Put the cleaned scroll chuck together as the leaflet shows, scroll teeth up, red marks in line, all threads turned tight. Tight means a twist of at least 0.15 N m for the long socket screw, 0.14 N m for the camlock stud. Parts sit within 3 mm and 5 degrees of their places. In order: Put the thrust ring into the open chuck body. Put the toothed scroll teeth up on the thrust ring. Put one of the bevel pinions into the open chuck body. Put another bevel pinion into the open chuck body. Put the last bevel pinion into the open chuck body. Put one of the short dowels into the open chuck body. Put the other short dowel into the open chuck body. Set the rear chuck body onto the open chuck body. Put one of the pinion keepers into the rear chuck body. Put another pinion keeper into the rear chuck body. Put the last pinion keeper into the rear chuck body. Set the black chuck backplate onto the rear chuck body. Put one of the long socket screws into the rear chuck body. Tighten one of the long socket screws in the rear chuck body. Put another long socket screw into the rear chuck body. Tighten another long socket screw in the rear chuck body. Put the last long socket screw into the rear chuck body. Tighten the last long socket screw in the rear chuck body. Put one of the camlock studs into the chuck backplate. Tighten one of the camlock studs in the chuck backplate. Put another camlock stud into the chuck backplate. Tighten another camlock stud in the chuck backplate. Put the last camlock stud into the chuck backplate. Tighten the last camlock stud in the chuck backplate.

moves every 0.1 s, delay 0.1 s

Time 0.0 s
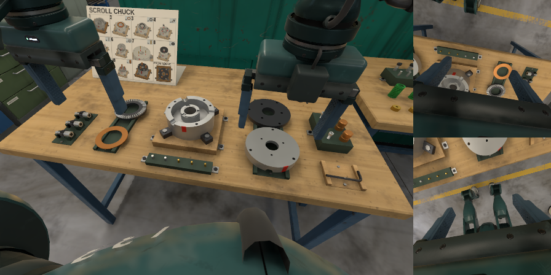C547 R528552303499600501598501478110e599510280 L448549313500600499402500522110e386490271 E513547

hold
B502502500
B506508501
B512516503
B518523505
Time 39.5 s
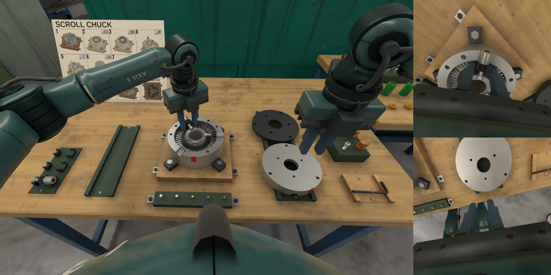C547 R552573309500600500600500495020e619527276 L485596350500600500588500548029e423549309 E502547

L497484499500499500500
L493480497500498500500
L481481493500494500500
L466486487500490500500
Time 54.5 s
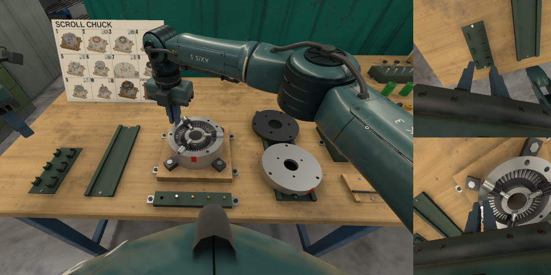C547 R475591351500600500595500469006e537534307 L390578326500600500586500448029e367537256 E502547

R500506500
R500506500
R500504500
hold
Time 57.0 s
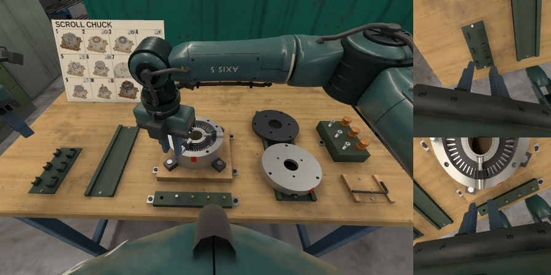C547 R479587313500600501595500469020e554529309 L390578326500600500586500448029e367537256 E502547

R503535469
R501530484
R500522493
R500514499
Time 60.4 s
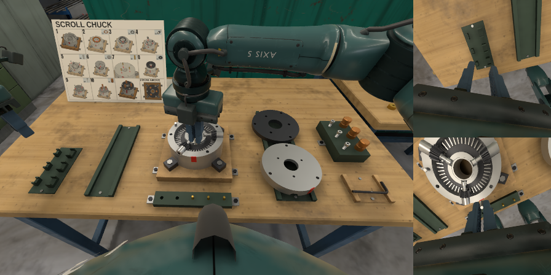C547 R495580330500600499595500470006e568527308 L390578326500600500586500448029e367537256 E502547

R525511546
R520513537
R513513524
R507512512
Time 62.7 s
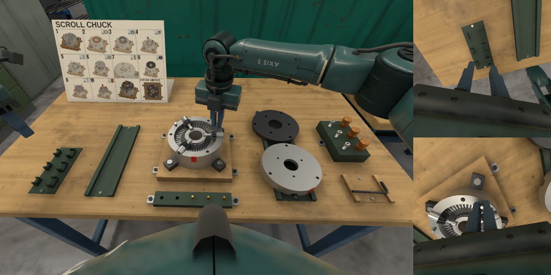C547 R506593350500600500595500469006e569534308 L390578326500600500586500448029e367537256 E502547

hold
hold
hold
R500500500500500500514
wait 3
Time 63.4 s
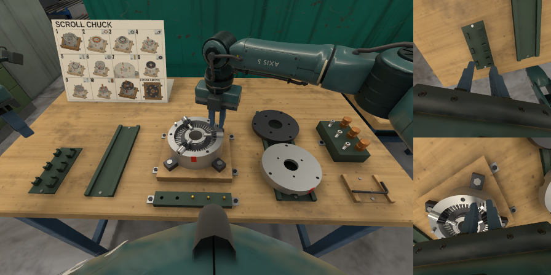C547 R506593350500600500595500469020e569534308 L390578326500600500586500448029e367537256 E502547

R500499500
R500494500
R502489499
R510485495
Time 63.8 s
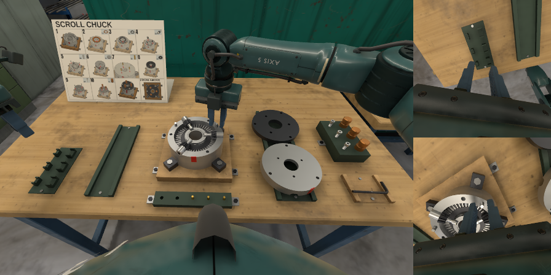C547 R506590350500600500595500469020e569533308 L390578326500600500586500448029e367537256 E502547

R522485489
R537488481
R549494475
R556501472
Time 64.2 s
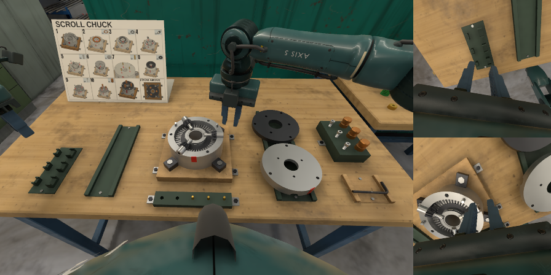C547 R520586342500600501595500469020e585530304 L390578326500600500586500448029e367537256 E502547

R558505471
R558510470
R557514470
R550518474
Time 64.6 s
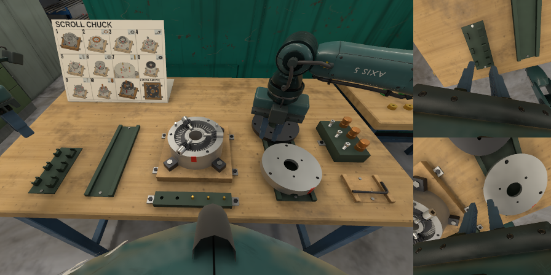C547 R545589330500600501595501469020e608533289 L390578326500600500586500448029e367537256 E502547

R542521478
R527520486
R514518493e510504489
R505513498e503501497
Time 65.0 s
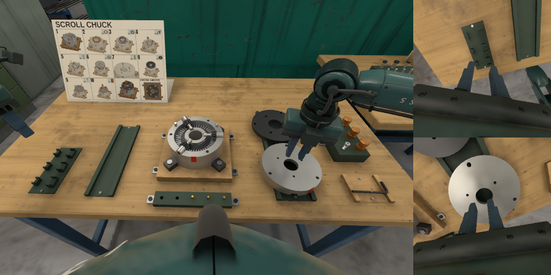C547 R557597324500600500595500469020e618536279 L390578326500600500586500448029e367537256 E502547

R501510499
hold
hold
hold
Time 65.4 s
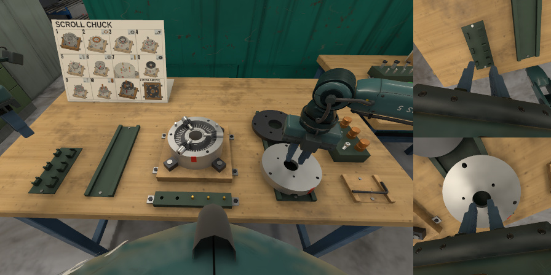C547 R558600323500600500595500469020e618536279 L390578326500600500586500448029e367537256 E502547

R500505501500500500487
R500511501
R500517501
R500519501
R500517500
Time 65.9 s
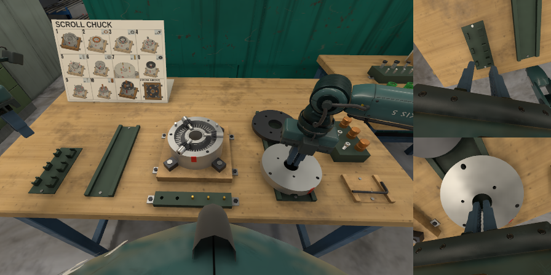C547 R558605324500600500595500469005e617539280 L390578326500600500586500448029e367537256 E502547

R500512500
R500506500
hold
hold
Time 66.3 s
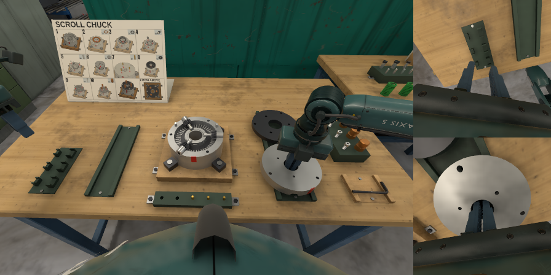C547 R558610324500600500595500469005e617540280 L390578326500600500586500448029e367537256 E502547

R500499500500500500540
hold
R500499500
hold
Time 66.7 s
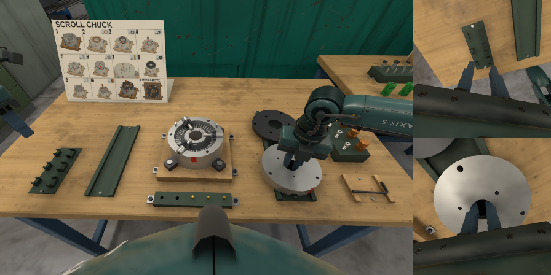C547 R558609324500600500595500470017e617540280 L390578326500600500586500448029e367537256 E502547

R500499500
R500498500
R500493500
R500486500
R498472500
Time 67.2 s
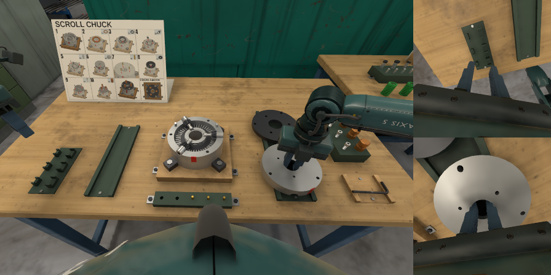C547 R558609323500600499595500470017e617540279 L390578326500600500586500448029e367537255 E502547

R494458503501501500500
R485451505501503500500
R476451507500504500500e485479517
R465456510500506500500e479479523
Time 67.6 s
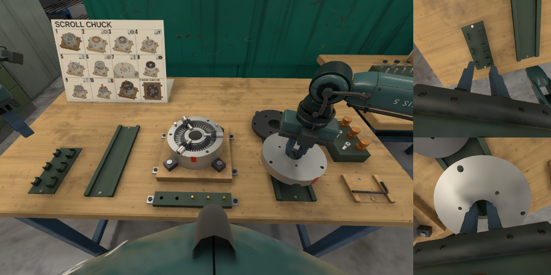C547 R552593325500600499594499466017e614534283 L390578326500600500586500448029e367537255 E502547

R458462511501507500500e472482527
R454471511501508500500e466487529
R453477512501509500500e462487528
R450482513501509501500
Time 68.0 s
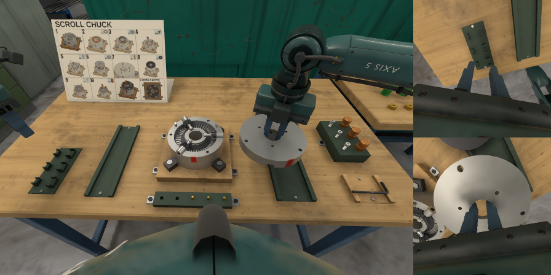C547 R534582330500600500589499455017e600528295 L390578326500600500586500448029e367537255 E502547

R449485513501509500500
R448488513501509500500
R449491513500509500500
R450495513500509501500
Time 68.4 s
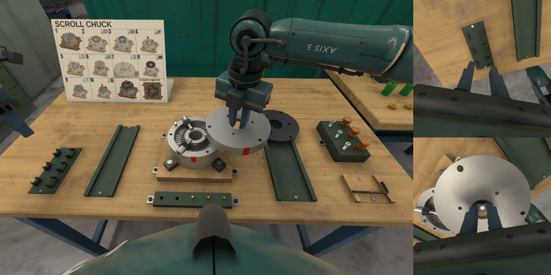C547 R512580335501600499582499442017e580527305 L390578326500600500586500448029e367537255 E502547

R452497512501508501500
R456499510501507500500
R463500509501506500500
R476501506501504500500
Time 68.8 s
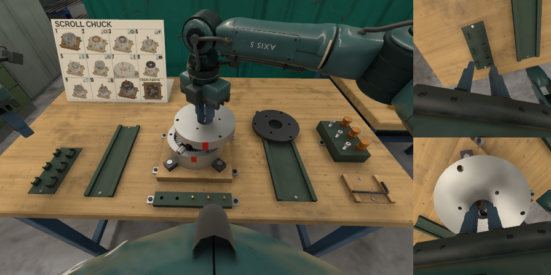C547 R494582340501600499575499434017e562528308 L390578326500600500586500448029e367537255 E502547

R489501503501502500500
R497502501
R500501500
R500498500500500501500
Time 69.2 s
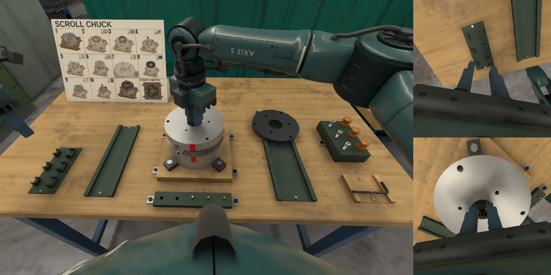C547 R490586341501600500573499432017e558530309 L390578326500600500586500448029e367537255 E502547

hold
hold
hold
hold
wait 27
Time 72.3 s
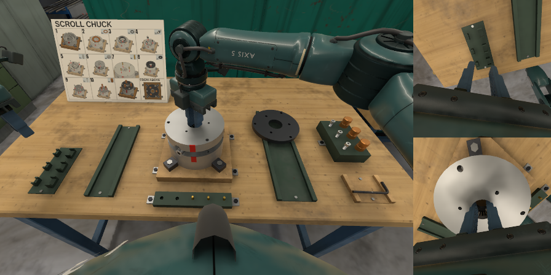C547 R490586341500600500573500432017e558530309 L390578326500600500586500448029e367537255 E502547

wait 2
R500494498
R501495498
R501497498
R501498499
R500499499
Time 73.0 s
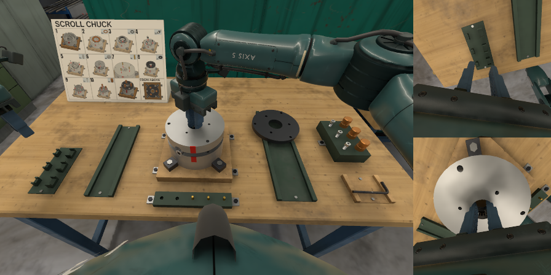C547 R491588341500600500573500432017e559531309 L390578326500600500586500448029e367537255 E502547

R500499499
R500499499
R500499499
R500499499
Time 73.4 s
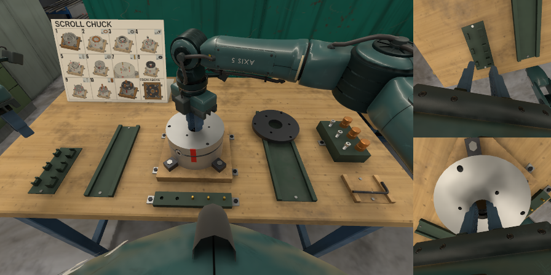C547 R491590341500600500573500432017e559532309 L390578326500600500586500448029e367537255 E502547

R500499499
R500499499
R500500500
R500501500
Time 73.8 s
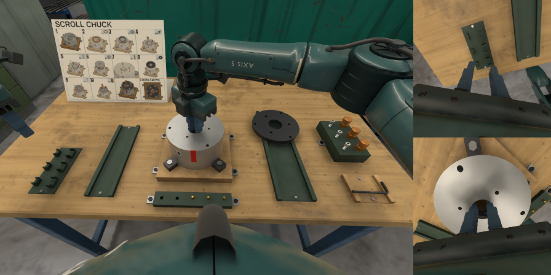C547 R491591341500600500573500432017e559533309 L390578326500600500586500448029e367537256 E502547

hold
hold
hold
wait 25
R500501500500500500491
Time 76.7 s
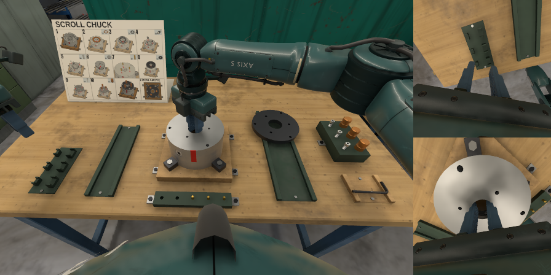C547 R491591341500600500573500432017e559533309 L390578326500600500586500448029e367537256 E502547

hold
hold
hold
hold
R500496500
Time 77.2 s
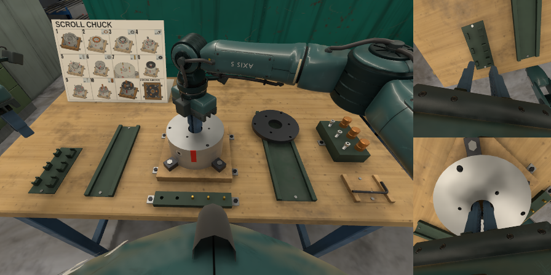C547 R491591341500600500573500432007e559533309 L390578326500600500586500448029e367537256 E502547

R500489500
R500485498500499500500
R500485494500497500500
R499486483500494500500
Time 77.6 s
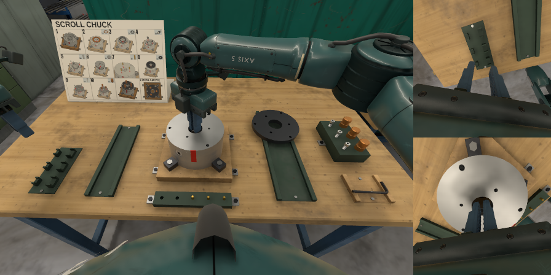C547 R491586340500600500575500433007e559530309 L390578326500600500586500448029e367537256 E502547

R499488470500489500500
R499492456500483500500e513490498
R499497445500479500500
R499505441500478500500
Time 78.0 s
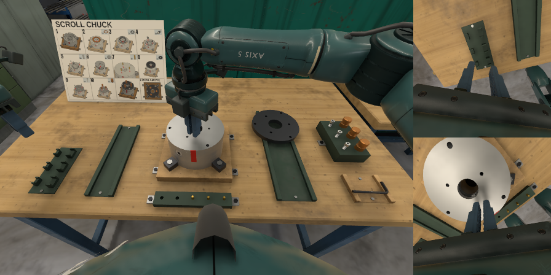C547 R490583326500600500585501448007e564527309 L390578326500600500586500448029e367537256 E502547

R498516442499479500500
R499528453499483499500
R499536467499488500500
R499534482499493500500
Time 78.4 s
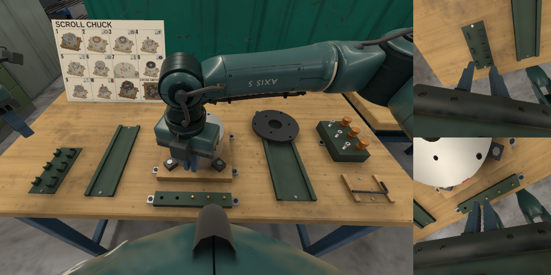C547 R490593303500600500597500475007e564531309 L390578326500600500586500448029e367537256 E502547

R500525492
R500517498500499500500
R500512499
R500507500
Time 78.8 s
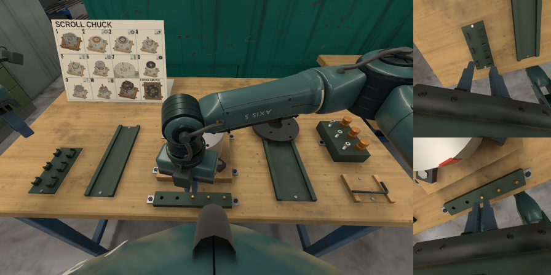C547 R490601301500600500598500478007e563536309 L390578326500600500586500448029e367537256 E502547

hold
hold
R500500500500500500511
R500504500
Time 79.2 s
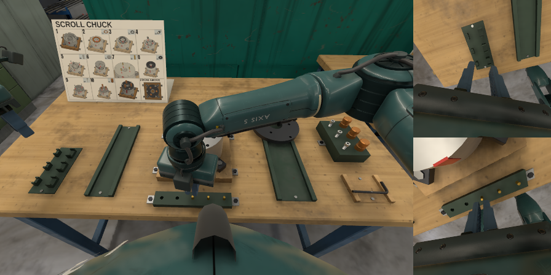C547 R490602301500600500597500478009e563536309 L390578326500600500586500448029e367537256 E502547

R499508500
R499513500
R499516500
R500515500
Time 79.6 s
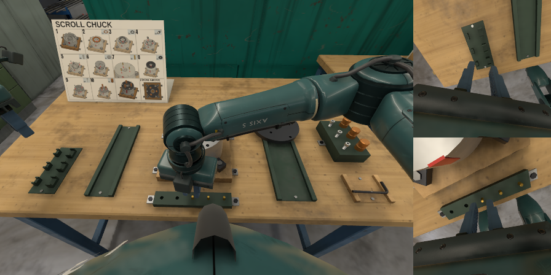C547 R489607301500600500597500478018e563539309 L390578326500600500586500448029e367537256 E502547

R500510500
R500505500
hold
hold
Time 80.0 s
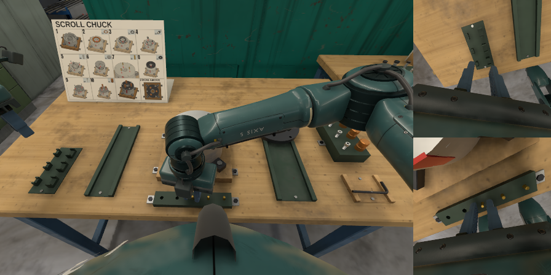C547 R489610301500600500598500478018e562541309 L390578326500600500586500448029e367537256 E502547

R500500500500500500482
hold
hold
hold
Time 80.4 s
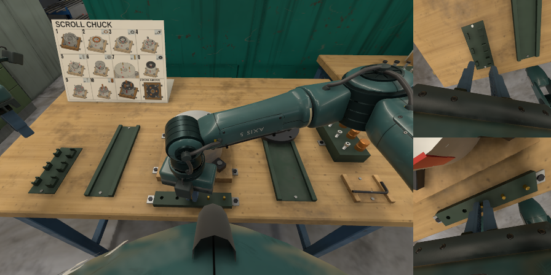C547 R489610301500600500598500478005e562541309 L390578326500600500586500448029e367537256 E502547

R500498500
R500492500
R500484501
R500470503500501500500
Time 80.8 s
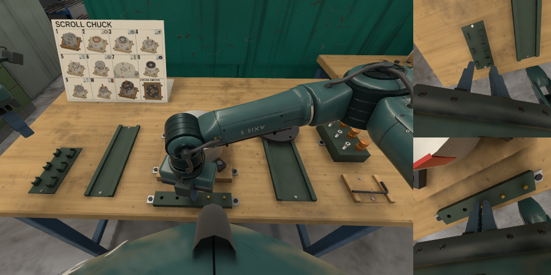C547 R489605301500600500597500478005e563539309 L390578326500600500586500448029e367537256 E502547

R500457506
R499447516500503500500
R498446528500504500500
R497452543500506500500
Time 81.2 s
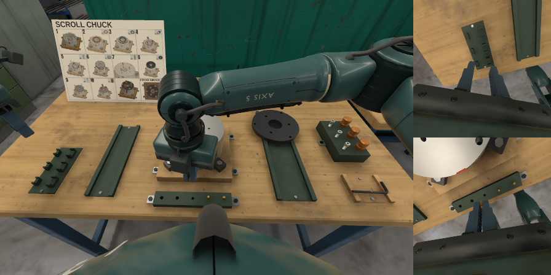C547 R489586308500600500597500474005e564528309 L390578326500600500586500448029e367537256 E502547

R496464554500508500500
R495479561500510500500
R495491564500510500500
R496502560501509500500
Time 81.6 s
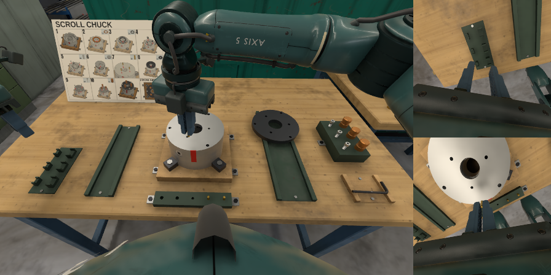C547 R487575333500600499592500461005e558525309 L390578326500600500586500448029e367537256 E502547

R496510552501508500500
R497513537501506499500
R499514522
R500512509502501500500
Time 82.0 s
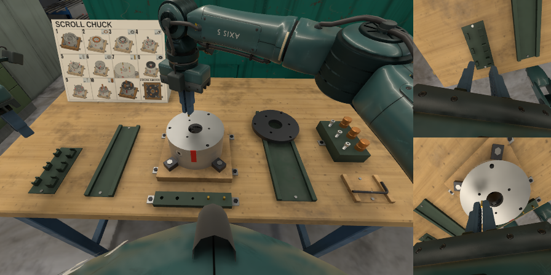C547 R486580349500600499589499454005e549528309 L390578326500600500586500448029e367537256 E502547

R500510503
hold
R500503500
hold
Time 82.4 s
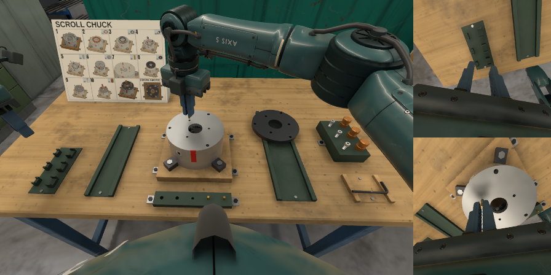C547 R486581350500600500588500453005e549529309 L390578326500600500586500448029e367537256 E502547

hold
hold
R500502499
R500504499
R500506499
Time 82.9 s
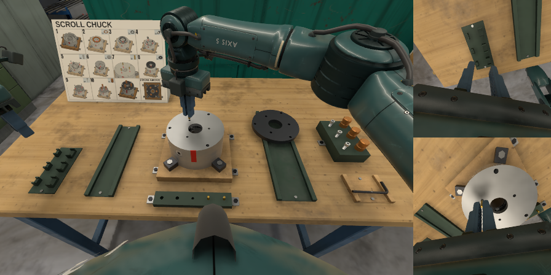C547 R486582349500600500588500453005e549529309 L390578326500600500586500448029e367537256 E502547

R500506500
R500506500
R500506500
R500506500
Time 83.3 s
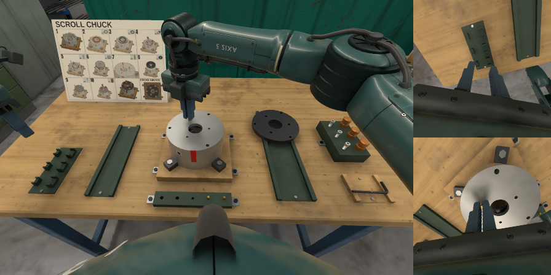C547 R486585349500600500588500453005e549531309 L390578326500600500586500448029e367537256 E502547

R500506500
R500505500
hold
hold
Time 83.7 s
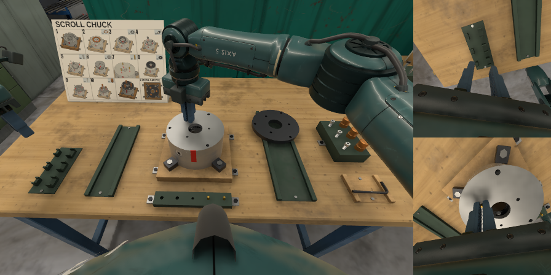C547 R486587349500600500588500453005e550532309 L390578326500600500586500448029e367537256 E502547

hold
R500500500500500500513
hold
hold
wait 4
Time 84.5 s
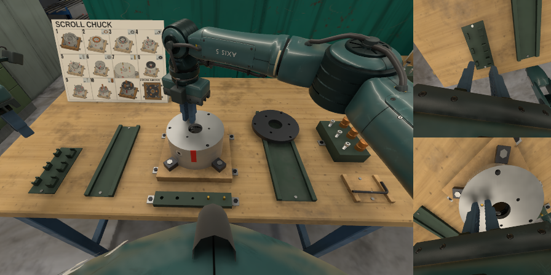C547 R486587349500600500588500453018e550532309 L390578326500600500586500448029e367537256 E502547

hold
R500498500
R500493499
R502489494500499500500
R505488483500496500500
